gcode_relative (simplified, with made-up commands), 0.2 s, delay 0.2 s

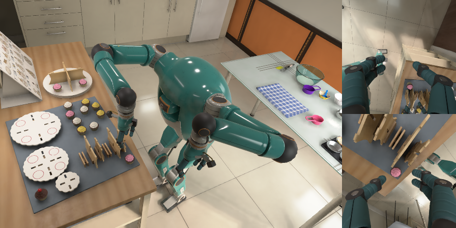R 433 78 140, 0 -1 -100, -80 -60 0, 55, tips 0 -37 145, 12 36 147, -12 36 146. L 340 377 221, 0 1 -100, 100 0 0, 59, tips 0 39 146, 12 -38 146, -12 -38 146. Base. Camera 789 691 981, -51 -52 -69, -79 59 13

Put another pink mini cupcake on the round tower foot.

T1 G91 G1 X-1.2 Y5.2 Z-27.9 A0.0 B0.0 C0.0 S56.3
T2 G91 G1 X0.0 Y0.0 Z0.0 A0.0 B0.0 C0.0 S59.8
